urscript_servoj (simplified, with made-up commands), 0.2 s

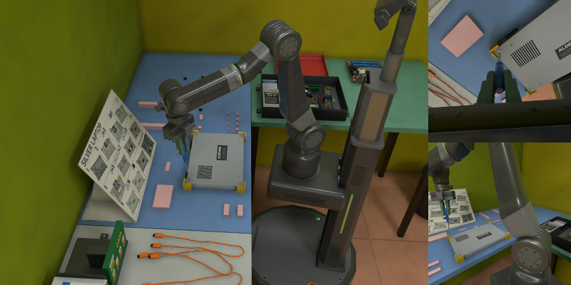R joints -37 28 77 7 80 -121, 460 255 171, -13 4 -99, -39 -92 1, 13. Torso joints 373. Base. Camera 95 1314 1151, 18 -74 -65, -97 -24 0
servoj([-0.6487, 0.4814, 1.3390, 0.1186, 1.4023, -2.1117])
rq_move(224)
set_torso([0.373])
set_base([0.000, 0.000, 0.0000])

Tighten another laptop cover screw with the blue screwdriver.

servoj([-0.6482, 0.4854, 1.3347, 0.1208, 1.4050, -1.7155])
rq_move(245)
set_base([0.000, 0.000, 0.0001])
